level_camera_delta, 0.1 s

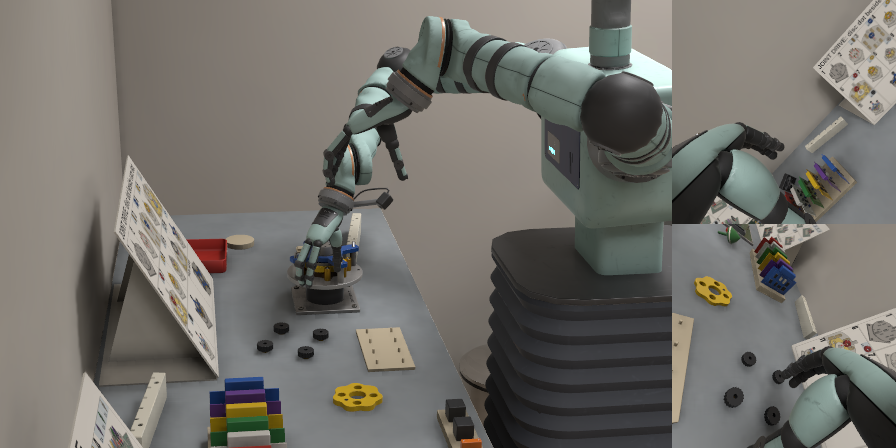R -21 749 1824, -1 100 0, -61 0 -79, 74, tips 12 -4 104, 18 83 105, 3 82 105. L 43 455 1465, 0 100 0, 99 0 11, 81, tips 13 10 103, 18 -89 104, 3 -90 105. Base. Camera 859, 0 34 94, 100 0 0

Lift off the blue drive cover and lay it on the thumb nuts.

R501471537501487499502t500499500i500500500m500501500 L500500500500500500500 B500500500
